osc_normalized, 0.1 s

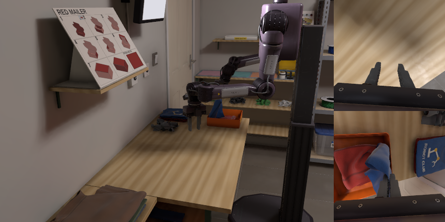R 395 -225 936, 34 0 -94, 94 1 34, 3. L 423 293 927, 0 0 -100, -76 -65 0, 38. Base. Camera 79 1729 1512, 31 -90 -32, -95 -32 -2

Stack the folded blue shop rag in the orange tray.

[-0.005, 0.003, -0.048, 0.000, 0.000, 0.000, 0.98, 0.002, 0.000, -0.001, 0.000, 0.000, 0.000, 0.31, 0.000, 0.000, 0.000]
